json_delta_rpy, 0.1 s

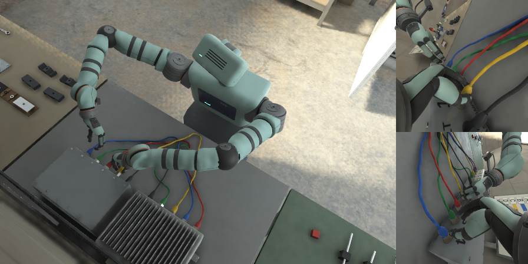R 567 -312 101, 47 -7 -88, 15 99 0, 34, tips 13 16 105, 20 63 105, 5 62 105. L 582 -173 58, 26 -1 -97, 6 100 0, 13, tips 12 -24 104, 21 -49 105, 5 -50 105. Base. Camera 877 270 1141, -49 -22 -85, -54 84 9

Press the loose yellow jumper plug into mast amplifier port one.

{"left": {"position": {"x": 1.4, "y": 1.0, "z": 0.1}, "grip": 0.00, "thumb": {"thumb_x": 2.0, "thumb_y": -11.1, "thumb_z": -6.9}, "index": {"index_x": -1.7, "index_y": 5.8, "index_z": -2.4}, "middle": {"middle_x": -0.3, "middle_y": 5.2, "middle_z": -3.0}}}
